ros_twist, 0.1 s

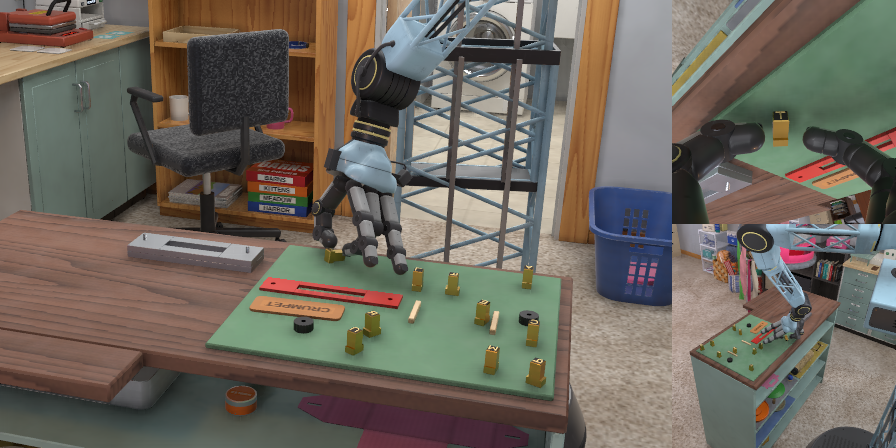R 546 -243 826, 29 -22 -93, 78 61 10, 32, tips 0 -29 158, 30 122 160, 0 27 160, -30 124 157. Camera 1850 -148 1359, -93 -7 -35, -9 100 3

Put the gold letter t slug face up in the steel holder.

twist: {linear: {x: -0.003, y: -0.008, z: -0.015}, angular: {x: -0.09, y: -0.08, z: -0.01}}
gripper: {position: 0.029}
thumb: {thumb_x: 0.000, thumb_y: -0.026, thumb_z: -0.010}
index: {index_x: 0.000, index_y: -0.010, index_z: 0.008}
middle: {middle_x: 0.000, middle_y: 0.004, middle_z: -0.010}
ring: {ring_x: 0.000, ring_y: 0.000, ring_z: 0.000}
